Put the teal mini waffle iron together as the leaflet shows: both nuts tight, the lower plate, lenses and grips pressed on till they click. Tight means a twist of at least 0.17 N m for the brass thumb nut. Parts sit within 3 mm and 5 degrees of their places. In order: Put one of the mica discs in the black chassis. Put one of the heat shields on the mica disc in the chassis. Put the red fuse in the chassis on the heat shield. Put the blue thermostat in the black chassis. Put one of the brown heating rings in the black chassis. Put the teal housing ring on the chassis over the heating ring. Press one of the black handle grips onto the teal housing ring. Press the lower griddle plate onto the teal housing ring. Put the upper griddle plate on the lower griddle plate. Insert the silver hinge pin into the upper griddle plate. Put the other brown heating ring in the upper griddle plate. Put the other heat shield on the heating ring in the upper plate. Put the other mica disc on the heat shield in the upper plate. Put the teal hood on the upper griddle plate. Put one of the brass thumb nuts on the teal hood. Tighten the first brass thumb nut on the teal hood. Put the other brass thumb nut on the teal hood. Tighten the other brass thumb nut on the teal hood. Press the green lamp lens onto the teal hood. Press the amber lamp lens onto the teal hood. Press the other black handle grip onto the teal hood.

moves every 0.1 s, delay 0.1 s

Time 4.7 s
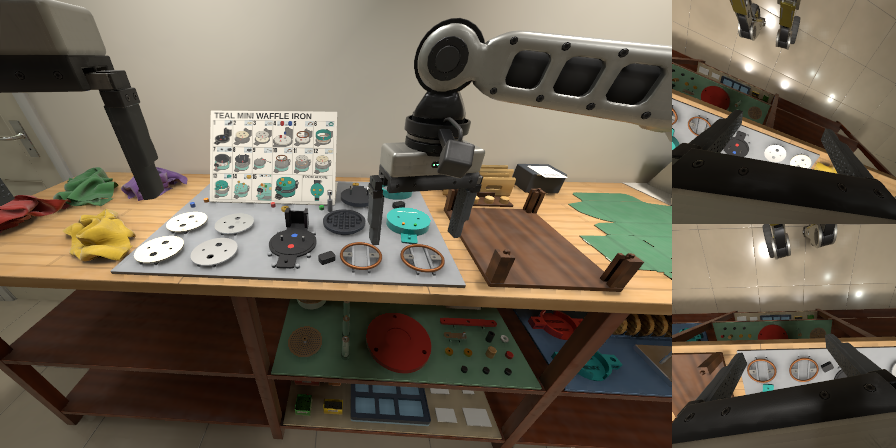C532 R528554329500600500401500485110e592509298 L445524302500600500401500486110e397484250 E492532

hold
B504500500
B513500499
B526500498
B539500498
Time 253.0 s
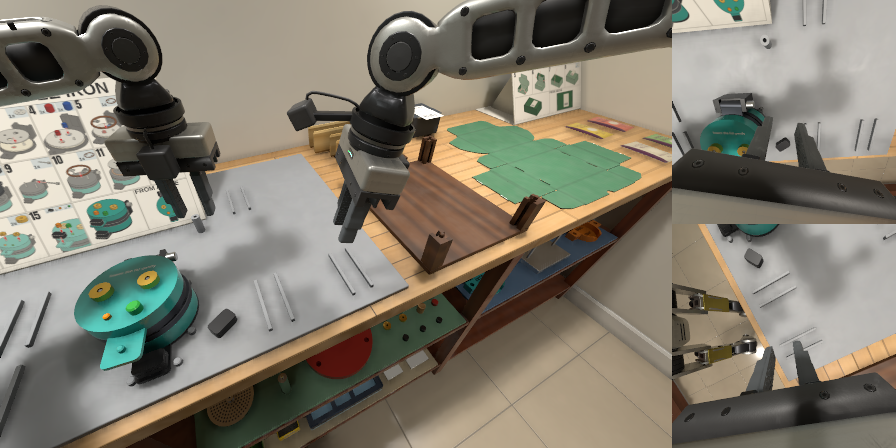C542 R502564319474597495480500598026e580495292 L444565331500600500599500516032e391515284 E501542

L461497495502477498500
L450496494502471497500
L442496493502467497500
L439496492502465497500
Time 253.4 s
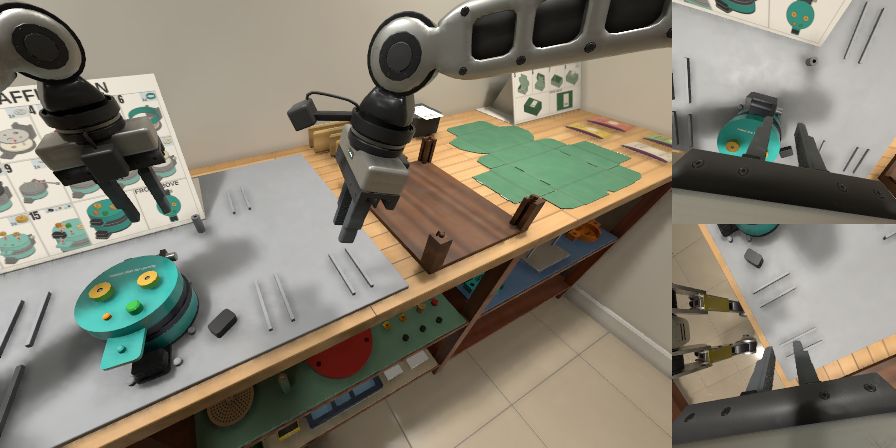C542 R502564319474597495480500598026e580495292 L426564329503600504586495551032e382518272 E501542

L439497492502464496500e482509462
L439498492501464495500e486508465
L439499492501465495500
L439500493501465495500
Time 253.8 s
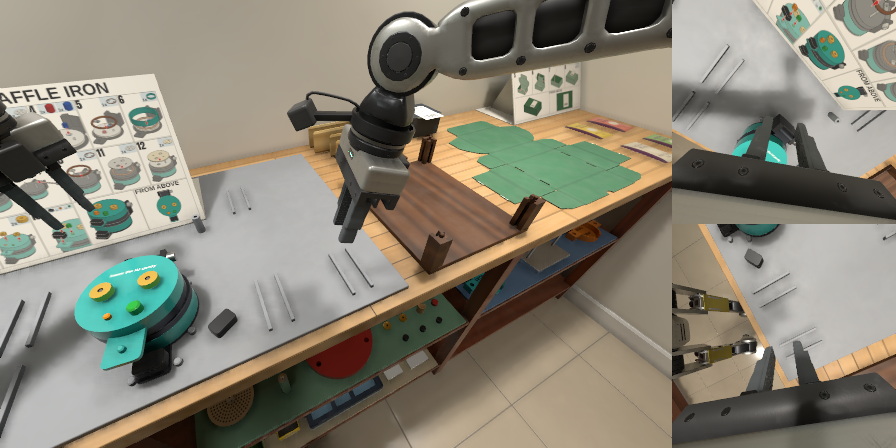C542 R502564319474597495480500598026e580495292 L400563325507599509547489587032e373522256 E501542

L439500493500465495500
L440501492500465495500
L440502492500466494500
L442505493500467494500
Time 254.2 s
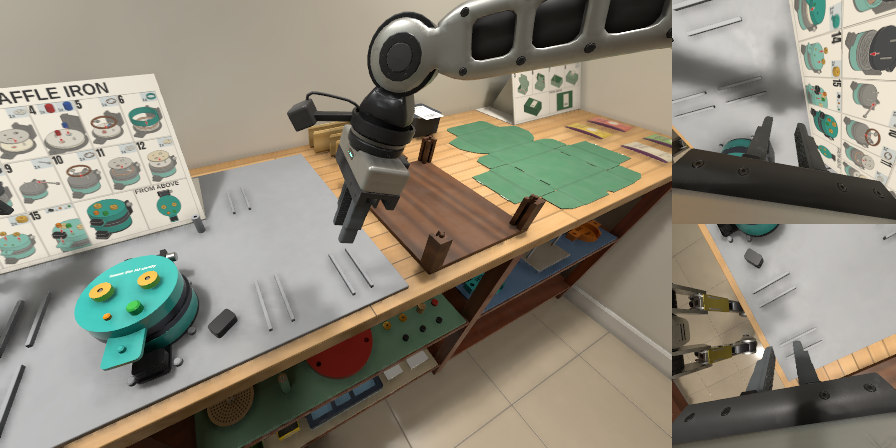C542 R502564319474597495480500598026e580495292 L373563322509599513496487599032e371527246 E501542

L445508493499468494500
L447510494499470494500
L449512494499471494500
L452514495499472494500
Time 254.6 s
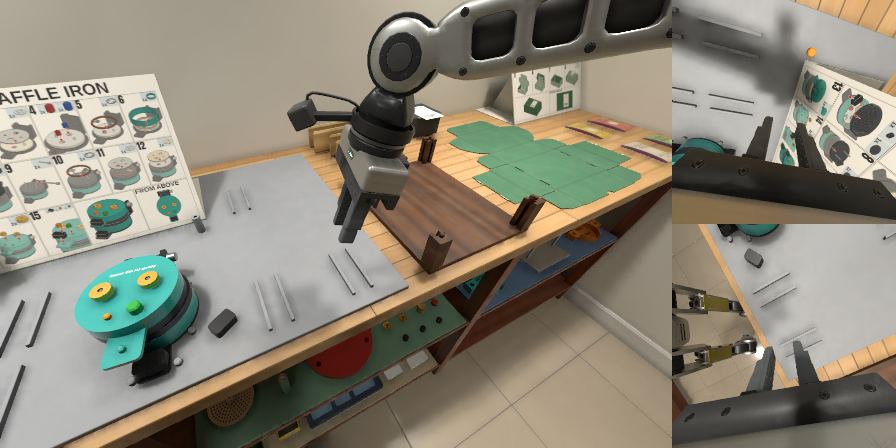C542 R502564319474597495480500598026e580495292 L347567318513598518445492583032e371528245 E501542

L455516496499474494500
L462518497499478495500
L471520499500483496500
L482522501500490498500
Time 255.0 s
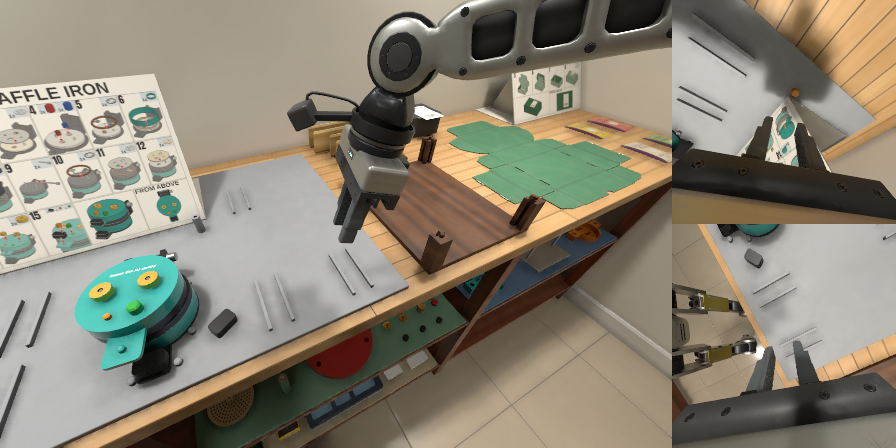C542 R502564319474597495480500598026e580495292 L330575317515597521420499560032e373527254 E501542

L491524502500495499500e504503514
L497523503e503503508
L500520503500499500500
L501515502
